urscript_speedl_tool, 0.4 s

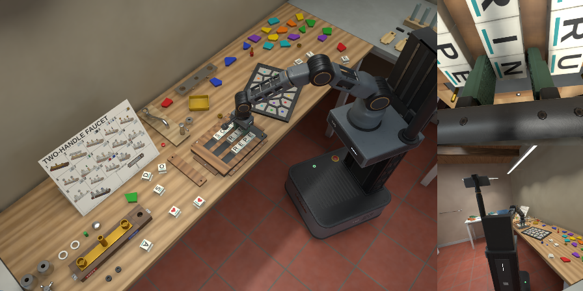R 91 1388 1064, 1 100 0, -74 1 68, 41. Base. Camera 1419, -1 82 57, 100 1 0

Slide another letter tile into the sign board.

speedl(in_tool([0.000, 0.000, -0.019, 0.00, 0.00, 0.00]), a=5)
rq_move(133)
set_base([0.000, 0.000, 0.000])
